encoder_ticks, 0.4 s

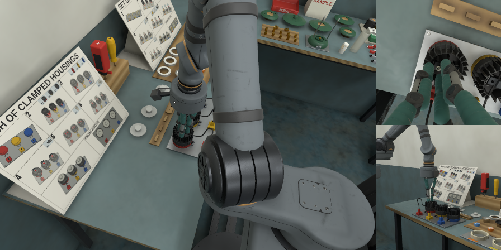R joints -2 64 41 124 -5 18 54, 362 -270 882, 0 0 -100, 87 -50 0, 14. Torso joints 821. Base. Camera 272 210 1521, 10 -62 -78, -96 -28 10
2026,2777,2512,3457,1994,2247,2661,14,821,0,0,2048

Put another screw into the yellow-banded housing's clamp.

2031,2771,2474,3464,1985,2283,2652,14,821,0,0,2048
